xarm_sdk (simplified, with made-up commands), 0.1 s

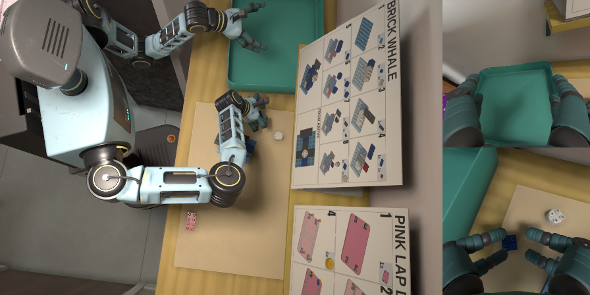R 549 -62 58, 59 -5 -81, -6 -100 1, 24, tips 19 -20 109, 19 20 109, -19 20 109, -19 -21 109. L 577 155 277, 88 -7 -47, -22 -93 -28, 112, tips 19 66 131, 19 -66 131, -19 -66 131, -19 66 131. Base. Camera 308 -390 1147, 5 22 -97, 96 -27 -1
right.set_servo_cartesian([549.1, -62.3, 58.2, 179.3, -36.3, -3.2])
right.set_gripper_position(182)
right.move_thumb(18.6, -20.1, 109.3)
right.move_index(18.6, 20.0, 109.3)
right.move_middle(-18.6, 20.5, 109.3)
right.move_ring(-18.6, -20.7, 109.3)
left.set_servo_cartesian([577.0, 155.1, 276.8, -149.1, -56.8, -39.8])
left.set_gripper_position(850)
left.move_thumb(18.6, 66.1, 131.0)
left.move_index(18.6, -66.1, 131.0)
left.move_middle(-18.6, -66.1, 131.0)
left.move_ring(-18.6, 66.1, 131.0)
base.move(0.0, 0.0, 0.0)

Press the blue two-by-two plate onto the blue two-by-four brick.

right.set_servo_cartesian([561.8, -50.3, 39.7, 180.0, -37.9, 1.3])
right.set_gripper_position(186)
right.move_index(18.6, 20.6, 109.1)
right.move_middle(-18.6, 19.5, 108.8)
right.move_ring(-18.6, -21.2, 109.4)
left.set_servo_cartesian([577.0, 154.9, 276.6, -148.9, -56.8, -40.0])
base.move(0.0, -0.1, 0.0)
